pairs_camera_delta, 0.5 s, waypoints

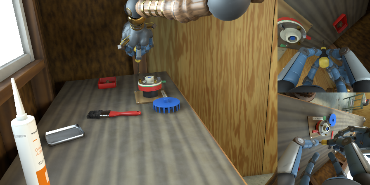R -11 -217 1351, 11 89 -45, -71 -25 -66, 53, tips 0 -36 179, 36 0 179, 0 36 179, -37 0 179. L -5 -194 1272, 1 48 88, -100 9 -4, 28, tips 0 24 178, 23 0 177, 0 -23 178, -24 1 178. Base. Camera 1383, -9 -94 -32

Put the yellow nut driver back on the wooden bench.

R: position x=+5 y=+49 z=-25 rotation rx=-0.8 ry=+0.5 rz=-0.2 grip=+1 thumb thumb_x=+0 thumb_y=+1 thumb_z=+0 index index_x=+0 index_y=+0 index_z=+0 middle middle_x=+0 middle_y=+0 middle_z=+0 ring ring_x=+0 ring_y=+0 ring_z=+0 | L: position x=+0 y=+0 z=+0 rotation rx=+0.1 ry=+0.0 rz=+0.0 grip=-15 thumb thumb_x=+0 thumb_y=-14 thumb_z=-7 index index_x=-20 index_y=+2 index_z=-11 middle middle_x=+2 middle_y=+21 middle_z=-12 ring ring_x=+19 ring_y=-1 ring_z=-11 | base forward=+0 left=+0 turn_left=+0.0
